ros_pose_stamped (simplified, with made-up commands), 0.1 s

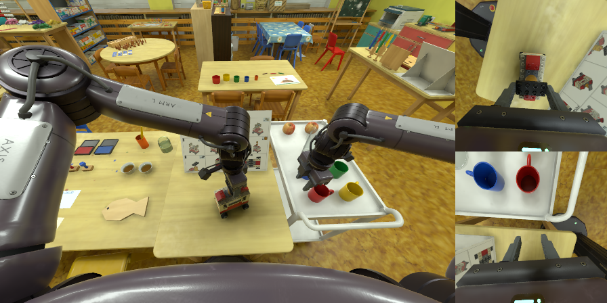R 404 -288 157, 0 0 -100, -98 -18 0, 41. L 385 -22 172, 0 -1 -100, 93 36 0, 63. Base. Head -1 50. Camera 129 -3 669, 64 -1 -77, -1 -100 0
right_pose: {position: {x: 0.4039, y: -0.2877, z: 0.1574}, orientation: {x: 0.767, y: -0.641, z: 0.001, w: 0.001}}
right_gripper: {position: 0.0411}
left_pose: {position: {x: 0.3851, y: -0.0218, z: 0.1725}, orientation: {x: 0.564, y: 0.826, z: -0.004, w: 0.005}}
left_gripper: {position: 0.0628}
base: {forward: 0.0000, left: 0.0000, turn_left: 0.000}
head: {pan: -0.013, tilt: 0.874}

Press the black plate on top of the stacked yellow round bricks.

right_pose: {position: {x: 0.4052, y: -0.2877, z: 0.1572}, orientation: {x: 0.767, y: -0.641, z: 0.000, w: 0.001}}
left_pose: {position: {x: 0.3844, y: -0.0197, z: 0.1683}, orientation: {x: 0.565, y: 0.825, z: -0.003, w: 0.002}}
left_gripper: {position: 0.0531}
base: {forward: 0.0000, left: 0.0001, turn_left: 0.000}
